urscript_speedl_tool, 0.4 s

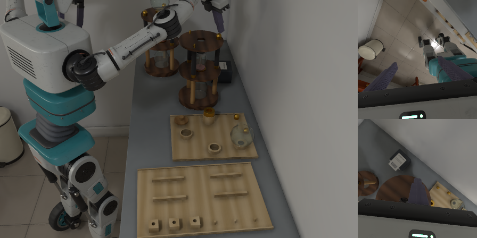R 187 615 1395, 28 94 19, 56 0 -83, 0. L -498 640 1461, -17 97 -20, 75 0 -67, 128. Base. Camera 984, 0 63 78, 100 0 0

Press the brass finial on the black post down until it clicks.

speedl(in_tool([0.001, 0.000, -0.002, 0.00, 0.00, 0.00]), a=5) # right
rq_move(187) # right
speedl(in_tool([0.000, 0.000, 0.000, 0.00, 0.00, 0.00]), a=5) # left
rq_move(0) # left
set_base([0.000, 0.000, 0.000])
